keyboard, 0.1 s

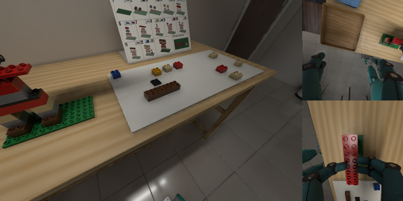R -297 95 157, 3 100 -6, -44 7 89, 20, tips 0 -21 130, 12 16 130, -12 16 131. L -522 -125 -72, 0 100 0, 78 0 63, 126, tips 0 75 145, 12 -74 147, -12 -74 147. Base. Head -39 46. Camera 999, 0 72 70, 100 0 0

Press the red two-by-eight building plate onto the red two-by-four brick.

R> f2 x15
